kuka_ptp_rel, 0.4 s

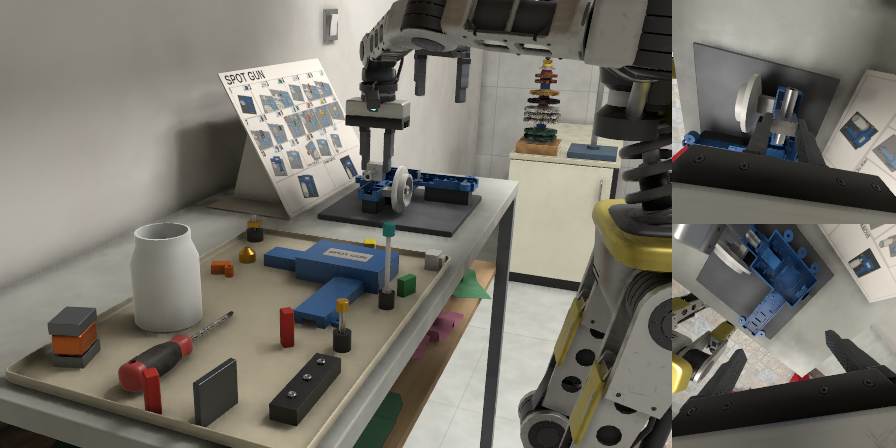R joints 108 78 -95 126 101 -98 4, 329 -309 221, 0 0 -100, 71 -71 0, 110. L joints 95 -22 -111 52 -72 75 -31, 433 -163 102, 0 -1 -100, 98 -20 0, 32. Torso joints 467. Base. Camera 261 1069 391, 19 -93 -31, -98 -20 1

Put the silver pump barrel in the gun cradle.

L: PTP_REL {A1 -0.79, A2 0.12, A3 -0.44, A4 -0.60, A5 -0.31, A6 -0.41, A7 -0.62}
L: GRIP(27.1)
